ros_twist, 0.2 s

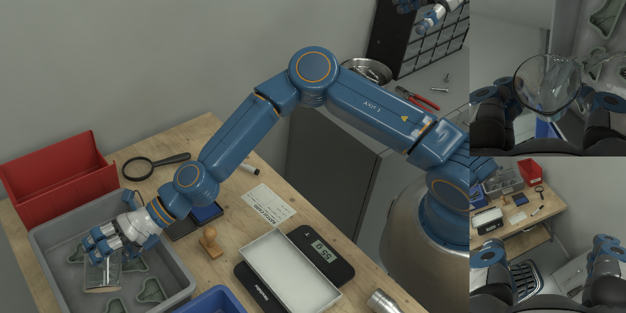R 391 -83 377, 40 70 -59, 85 -53 -5, 115, tips 0 -72 116, 15 70 117, -15 70 117. L 365 745 132, 12 88 -46, 16 -47 -87, 62, tips 0 44 116, 15 -42 117, -16 -40 118. Camera -191 842 874, 59 -42 -69, -58 -82 0

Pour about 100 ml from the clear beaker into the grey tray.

right_twist: {linear: {x: 0.000, y: 0.000, z: 0.000}, angular: {x: 0.00, y: 0.00, z: 0.00}}
right_gripper: {position: 0.115}
right_thumb: {thumb_x: 0.000, thumb_y: 0.000, thumb_z: 0.000}
right_index: {index_x: 0.000, index_y: 0.000, index_z: 0.000}
right_middle: {middle_x: 0.000, middle_y: 0.000, middle_z: 0.000}
left_twist: {linear: {x: 0.006, y: -0.003, z: -0.002}, angular: {x: 0.11, y: 0.15, z: 0.00}}
left_gripper: {position: 0.048}
left_thumb: {thumb_x: 0.000, thumb_y: 0.000, thumb_z: 0.000}
left_index: {index_x: 0.000, index_y: 0.000, index_z: 0.000}
left_middle: {middle_x: 0.000, middle_y: 0.000, middle_z: 0.000}
